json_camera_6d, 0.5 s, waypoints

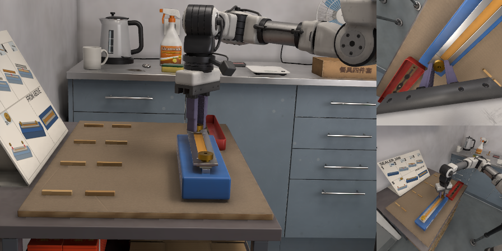R 18 -3 1138, -3 97 22, -55 17 -82, 25. Base. Camera 349, 4 -97 -23
{"arm": {"position": [0.018, -0.003, 1.138], "rotation": [0.833, 0.151, -0.533, -0.553, 0.169, -0.816], "gripper": 0.025}, "base": [0.000, 0.000, 0.000]}

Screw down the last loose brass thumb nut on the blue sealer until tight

{"arm": {"position": [0.018, -0.003, 1.137], "rotation": [-0.156, 0.222, -0.962, -0.987, -0.070, 0.143], "gripper": 0.015}, "base": [0.000, 0.000, 0.000]}
